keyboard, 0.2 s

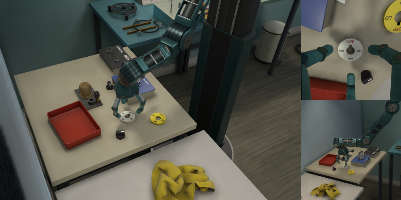R -64 842 885, 1 100 0, 34 0 -94, 77, tips 0 -47 152, 40 23 152, -40 23 152. Base. Camera 896, 2 67 75, 100 -4 0

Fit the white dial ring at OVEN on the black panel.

> f8
